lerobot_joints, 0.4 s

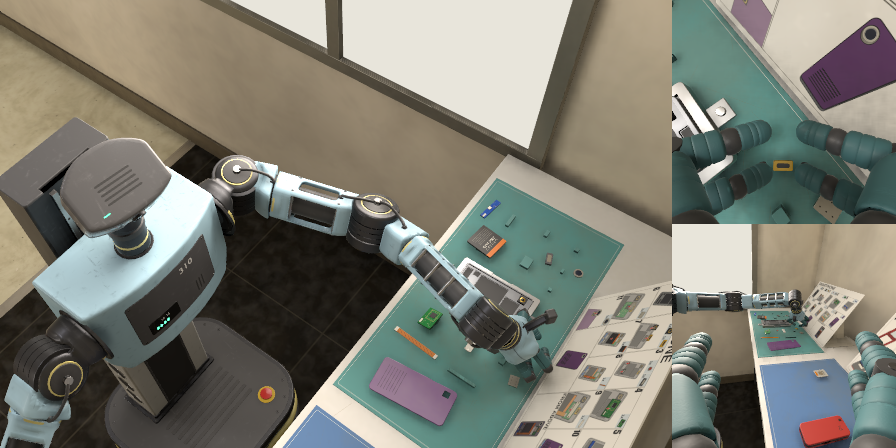R joints 23 57 31 98 -43 93 -132, 392 -336 288, 27 96 -7, 96 -26 10, 112, tips 19 -66 131, 19 66 131, -19 66 131, -19 -66 131. L joints 81 26 -65 52 -144 88 -21, 699 348 26, 37 45 -81, 77 -63 0, 16, tips 19 16 110, 19 -16 109, -19 -16 109, -19 16 109. Torso joints 521. Base. Camera 763 -325 1290, -36 45 -82, 80 59 -3
{"right_j1.pos": 23.4, "right_j2.pos": 57.0, "right_j3.pos": 31.5, "right_j4.pos": 98.4, "right_j5.pos": -43.3, "right_j6.pos": 93.1, "right_j7.pos": -132.2, "right_grip.pos": 100, "right_thumb_x.pos": 18.6, "right_thumb_y.pos": -65.8, "right_thumb_z.pos": 131.2, "right_index_x.pos": 18.6, "right_index_y.pos": 65.7, "right_index_z.pos": 131.2, "right_middle_x.pos": -18.6, "right_middle_y.pos": 65.7, "right_middle_z.pos": 131.2, "right_ring_x.pos": -18.6, "right_ring_y.pos": -65.7, "right_ring_z.pos": 131.2, "left_j1.pos": 80.8, "left_j2.pos": 26.3, "left_j3.pos": -64.9, "left_j4.pos": 51.5, "left_j5.pos": -143.7, "left_j6.pos": 88.5, "left_j7.pos": -20.6, "left_grip.pos": 14, "left_thumb_x.pos": 18.6, "left_thumb_y.pos": 15.7, "left_thumb_z.pos": 109.5, "left_index_x.pos": 18.6, "left_index_y.pos": -16.1, "left_index_z.pos": 109.1, "left_middle_x.pos": -18.6, "left_middle_y.pos": -16.3, "left_middle_z.pos": 109.2, "left_ring_x.pos": -18.6, "left_ring_y.pos": 16.1, "left_ring_z.pos": 108.9, "t1.pos": 520.9, "forward.pos": 0.0, "left.pos": 0.0, "turn_left.pos": 0.0}

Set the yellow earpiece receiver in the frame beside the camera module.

{"right_j1.pos": 23.4, "right_j2.pos": 57.0, "right_j3.pos": 31.5, "right_j4.pos": 98.4, "right_j5.pos": -43.3, "right_j6.pos": 93.1, "right_j7.pos": -132.2, "right_grip.pos": 100, "right_thumb_x.pos": 18.6, "right_thumb_y.pos": -65.8, "right_thumb_z.pos": 131.2, "right_index_x.pos": 18.6, "right_index_y.pos": 65.7, "right_index_z.pos": 131.2, "right_middle_x.pos": -18.6, "right_middle_y.pos": 65.7, "right_middle_z.pos": 131.2, "right_ring_x.pos": -18.6, "right_ring_y.pos": -65.7, "right_ring_z.pos": 131.2, "left_j1.pos": 79.3, "left_j2.pos": 26.8, "left_j3.pos": -65.2, "left_j4.pos": 52.1, "left_j5.pos": -143.8, "left_j6.pos": 87.2, "left_j7.pos": -19.8, "left_grip.pos": 14, "left_thumb_x.pos": 18.6, "left_thumb_y.pos": 15.7, "left_thumb_z.pos": 109.5, "left_index_x.pos": 18.6, "left_index_y.pos": -16.2, "left_index_z.pos": 109.0, "left_middle_x.pos": -18.6, "left_middle_y.pos": -16.2, "left_middle_z.pos": 109.2, "left_ring_x.pos": -18.6, "left_ring_y.pos": 16.1, "left_ring_z.pos": 108.9, "t1.pos": 521.0, "forward.pos": 0.0, "left.pos": 0.0, "turn_left.pos": 0.0}
